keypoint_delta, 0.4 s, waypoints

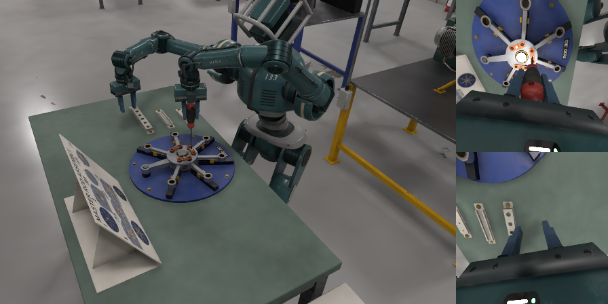R -379 812 1360, 0 100 0, -75 0 -66, 42. L -105 733 1184, 0 100 -1, 98 0 20, 33. Base. Camera 955, 3 60 80, 100 -4 0

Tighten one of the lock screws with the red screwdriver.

R500500500 L500504500467500486533500514 B500500500
